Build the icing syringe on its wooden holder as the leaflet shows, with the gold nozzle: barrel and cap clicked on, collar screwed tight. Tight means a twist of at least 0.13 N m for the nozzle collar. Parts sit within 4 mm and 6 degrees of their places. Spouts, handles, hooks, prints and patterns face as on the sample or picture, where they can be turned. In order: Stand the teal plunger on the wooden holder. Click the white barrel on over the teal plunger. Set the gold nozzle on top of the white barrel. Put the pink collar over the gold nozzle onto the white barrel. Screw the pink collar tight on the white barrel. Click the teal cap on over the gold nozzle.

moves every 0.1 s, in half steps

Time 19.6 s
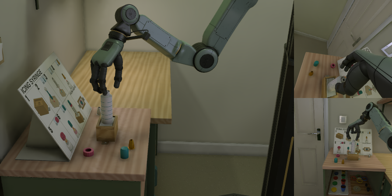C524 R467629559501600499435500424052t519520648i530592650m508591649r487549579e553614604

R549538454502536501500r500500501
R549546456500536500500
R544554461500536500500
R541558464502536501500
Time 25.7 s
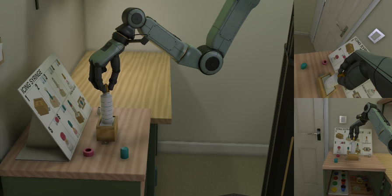C524 R462630564500600500415500448010t520540648i531569649m508569650r486551567e557616602

hold
Rt501507498i499497499m500497498
R500500500t500502500i500499500m500499500
Rt500499500i500501500m500501500
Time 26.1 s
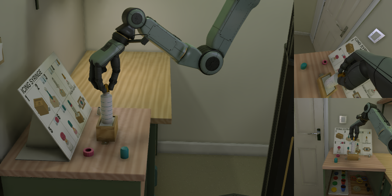C524 R462630564500600500415500448011t520539649i531570650m508570650r486551567e557616602

hold
R500500500t500499500i500501500m500501500
R500496500i500501500m500501500
R500478500t500497500i500503500m500503500
R499458497t500494500i500508500m500509500r500499503
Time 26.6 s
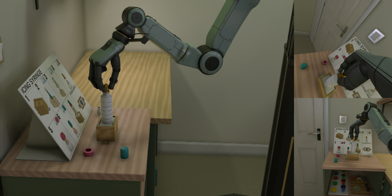C524 R463628564500600500414500448015t520537649i531572650m508572650r486551567e557616602

R489450475500498500500t500491500i500511500m500511500r500498507
R477458450t500489500i500512500m500512500r500497508
R469488429501498498500t500489500i500511500m500511500r500499507
R465522418500498500500t500489500i500511500m500511500r500500505
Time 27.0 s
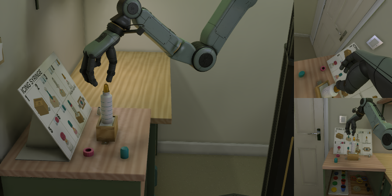C524 R458620554500600500415501447041t519525649i531586650m508586650r487548576e549611597

R467546423t500492500i500509500m500509500
R472562432499498502500m500505500r500500502
R475576445499496502500
R481586454
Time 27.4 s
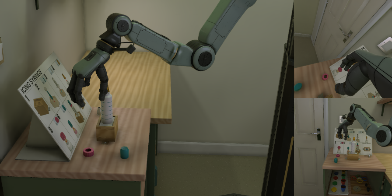C524 R452631540501600501416501446057t519518649i531594650m508595650r487549579e547608590

R485592465497498501500
R488596473
R492596483499498502500
R495592491
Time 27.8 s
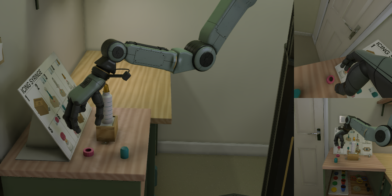C524 R449654532501600501417501444058t519518649i531595650m508595650r487549579e547608589

R499576497498498504500
R500556500
R502532501
hold
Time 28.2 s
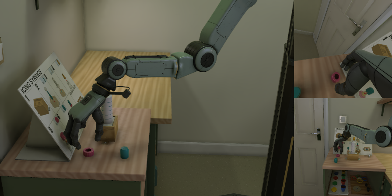C524 R448666531500600500418500443058t519518649i531595650m508595650r487549580e548609589

R502502501500500500500
R499500502
R500502500t500504500i500499500m500498500
R502516496t500507500i500495500m500495500
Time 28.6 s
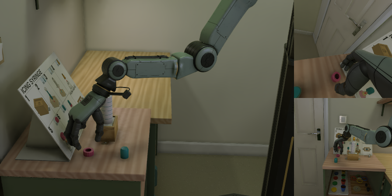C524 R448666531500600500418500443057t519518649i531594650m508594650r487549580e548609589

R504532491m500495500
R503534493t500505500i500496500m500495500
R502528496t500504500i500496500m500495500
R501516498t500504500i500496500m500495500
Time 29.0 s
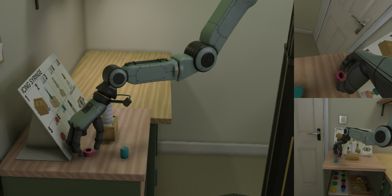C524 R449673530500600500418500443043t520526649i531589650m508587650r487549580e548608588

R500504500t500504500i500496500m500495500
Rt500504500i500496500m500495500
Rt500504500i500496500m500495500
Rt500504500i500496500m500495500
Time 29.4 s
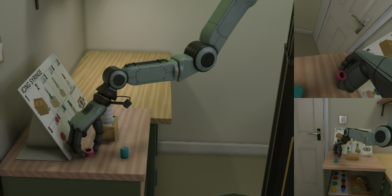C524 R449674530500600500418500443033t520530649i531583650m508581650r487549580e548608588

Rt500505500i500496500m500495500
Rt500499500i500496500m500501500
Rt500502499i499500500m500499499
Rt501512497i499497499m500494498r500500499
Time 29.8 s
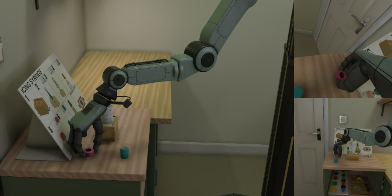C524 R449674530500600500418500443031t520530649i531581650m508580650r487549580e548608588

Rt501520495i499493498m499491497r500500496
Rt501519495i499492498m499491497
Rr500500496
R500496500m500491497r500500497
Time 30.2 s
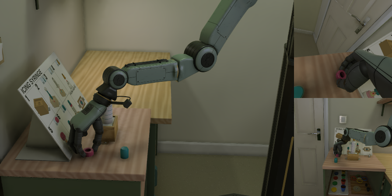C524 R449674530500600500418500443027t520533648i531581650m508579650r487549575e548608588

R500480500500494500500i499492498r500500497
R500458500500488500500r500501497
R501436503500480500500
R503422508500470500500t501518495i499491498m500490496r500501497
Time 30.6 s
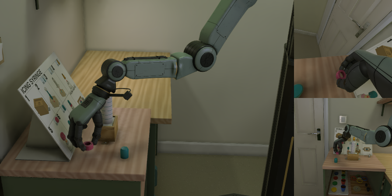C524 R449665530500600500423500436027t520533648i531581650m508579650r487550571e547608589

R503416512498466499500t501520494i499490497m500489496r500501497
R504416515499466497500t501523493i499489497m500488495r500501497
R507416523501464498500t501524493i499488497m499487495r500501498
R509418528501464498500r500501499
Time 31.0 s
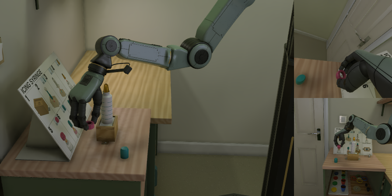C524 R450647533499600500443500418027t520533648i531580649m508579650r486551568e543606592

R511420534501466498500i498489497
R515422540501466498500
R519428546499464497500
R518432552499464497500
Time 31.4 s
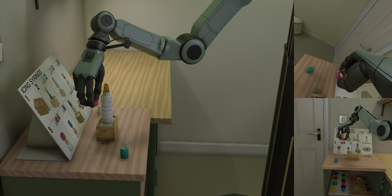C524 R454630542499600500466499406027t520533648i531580650m508578650r486552568e537602595

R522440558501464498500
R524446564501466498500
R526460569502466496500
R525476571502468496500
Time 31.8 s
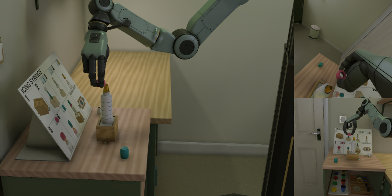C524 R459619555499600500492500400027t520533648i531580650m508578650r486552568e532600601

R519498555501474498500
R511516534501480498500
R506516516501488498500t501521494i499490497m500489496
R503506503501496498500t501517496i499493498m500491497
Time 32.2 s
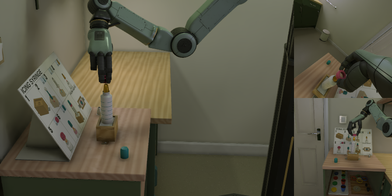C524 R462620564499600500507500400027t520533648i531580650m508578650r486552568e532600605

hold
hold
R499508502
R499518502
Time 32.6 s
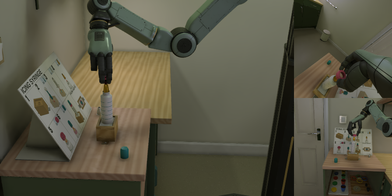C524 R462620564500600500508500400027t520533649i531580649m508579650r486552568e532600605

R499524502
R500526500
R500530500
R500530500
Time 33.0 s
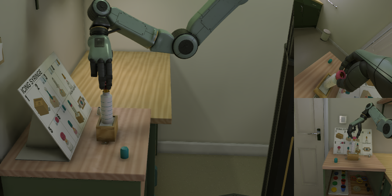C524 R462627564500600500508500400027t520533649i531580649m508579650r486552568e534601605

R500526500
R500520500
R500518500
R500514500
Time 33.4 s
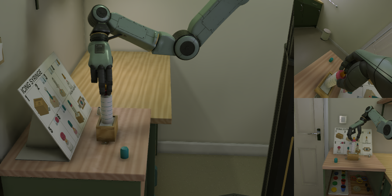C524 R462632564500600500508500400027t520533649i531580649m508579650r486552568e535602605

R502510501t500518495i499492498
Rt501521494i499491498m500490496
Rt501523493i499489498m500488496
Rt502524492i498489497
